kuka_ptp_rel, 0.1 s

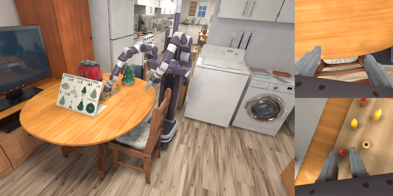R joints 20 76 16 60 -92 19 -59, 578 -455 38, 32 -46 -83, -81 -58 1, 28. L joints -8 26 37 79 41 41 56, 486 32 237, 2 -44 -90, -99 14 -9, 94. Torso joints 781. Base. Camera 1571 571 822, -77 -40 -50, -49 87 6

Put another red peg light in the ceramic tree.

; hold
